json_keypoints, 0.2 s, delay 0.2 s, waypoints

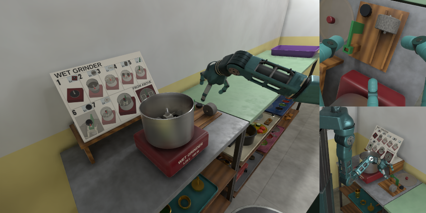R 386 288 191, 47 14 -87, -75 -46 -48, 98, tips 0 -58 152, 49 28 152, -50 29 152. Base. Camera -311 418 514, 86 15 -49, 10 -99 -12
{"arm": {"points": [329.4, 271.0, 295.2, 429.8, 315.3, 218.8, 341.5, 261.4, 162.4], "thumb": [0.0, -57.7, 152.2], "index": [49.0, 28.3, 152.3], "middle": [-49.7, 28.7, 152.2]}, "base": [0.0, 0.0, 0.000]}

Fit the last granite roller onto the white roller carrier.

{"arm": {"points": [353.4, 269.5, 253.2, 454.5, 294.3, 169.3, 370.7, 221.3, 129.7], "thumb": [0.0, -58.8, 151.6], "index": [48.6, 28.0, 152.2], "middle": [-49.3, 28.5, 152.2]}, "base": [-0.2, 0.0, 0.001]}
